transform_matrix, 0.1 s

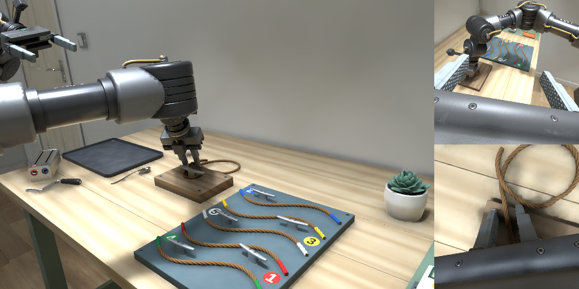R 665 -98 26, 39 21 -90, 54 -84 4, 28. L 389 59 375, 30 -90 -33, -95 -28 -11, 110. Camera 72 -895 412, 63 71 -32, 73 -68 -7
right matrix: 0.749 0.540 0.385 0.665 0.500 -0.841 0.206 -0.098 0.435 0.038 -0.900 0.026; gripper: 0.028
left matrix: -0.004 -0.954 0.299 0.389 -0.343 -0.280 -0.897 0.059 0.939 -0.107 -0.326 0.375; gripper: 0.110

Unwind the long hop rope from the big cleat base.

right matrix: 0.748 0.540 0.386 0.665 0.500 -0.841 0.206 -0.098 0.436 0.039 -0.899 0.026; gripper: 0.000
left matrix: -0.005 -0.954 0.299 0.388 -0.343 -0.280 -0.897 0.059 0.939 -0.107 -0.326 0.375
